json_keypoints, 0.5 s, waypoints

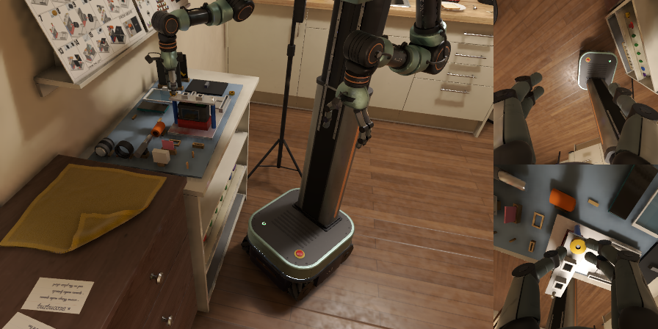R 405 -394 178, 0 0 -100, -44 -90 0, 27, tips 0 -22 145, 12 22 147, -12 21 146. L 252 252 254, 0 0 -100, 0 -100 0, 100, tips 0 60 146, 12 -58 147, -12 -58 147. Base. Camera 992 671 789, -52 -57 -63, -75 66 2
{"right": {"points": [405.0, -394.4, 297.7, 415.5, -373.1, 177.8, 395.2, -415.0, 177.6], "thumb": [0.0, -22.1, 145.5], "index": [11.5, 22.0, 146.8], "middle": [-11.5, 21.1, 146.5]}, "left": {"points": [252.6, 251.4, 374.1, 252.3, 191.5, 254.0, 252.3, 311.7, 254.2], "thumb": [0.0, 59.5, 145.7], "index": [11.5, -57.8, 146.8], "middle": [-11.5, -57.8, 146.8]}, "base": [0.0, 0.0, 0.000]}

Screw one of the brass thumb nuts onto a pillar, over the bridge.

{"right": {"points": [403.5, -395.8, 297.7, 387.8, -377.7, 177.9, 418.5, -413.1, 177.6], "thumb": [0.0, -22.0, 145.4], "index": [11.5, 21.3, 146.6], "middle": [-11.5, 21.3, 146.4]}, "left": {"points": [252.5, 251.4, 374.1, 252.2, 191.4, 254.0, 252.2, 311.8, 254.2], "thumb": [0.0, 58.7, 145.3], "index": [11.5, -57.7, 147.0], "middle": [-11.5, -57.7, 147.0]}, "base": [0.0, -0.1, 0.000]}
